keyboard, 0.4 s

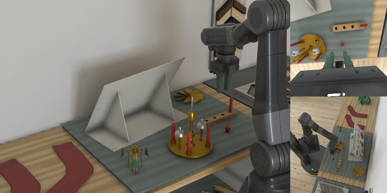R 298 781 1664, -1 100 0, 83 1 56, 28. Camera 1806, 0 44 90, 100 1 0

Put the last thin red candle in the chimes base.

> d38 f16 w80 e4
